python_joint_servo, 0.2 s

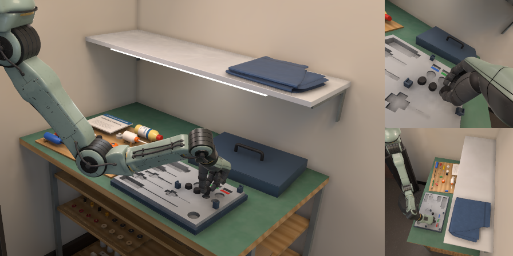R joints 16 30 83 36 -98 -47, 676 -32 872, -10 10 -99, 72 70 0, 17, tips 19 38 149, 31 73 150, 8 74 150, -14 51 68. Torso joints 611. Base. Camera 467 -1253 1625, 11 91 -40, 99 -9 6
arm.servo_j([0.278, 0.531, 1.455, 0.623, -1.708, -0.827])
arm.gripper.move(0.017)
arm.move_thumb(0.019, 0.038, 0.149)
arm.move_index(0.031, 0.073, 0.150)
arm.move_middle(0.008, 0.074, 0.150)
arm.move_ring(-0.014, 0.051, 0.068)
torso.move(0.611)
base.move(0.000, 0.000, 0.000)

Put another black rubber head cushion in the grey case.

arm.servo_j([0.276, 0.524, 1.460, 0.620, -1.703, -0.828])
arm.gripper.move(0.002)
arm.move_thumb(0.020, 0.048, 0.146)
arm.move_index(0.030, 0.069, 0.148)
arm.move_middle(0.007, 0.069, 0.148)
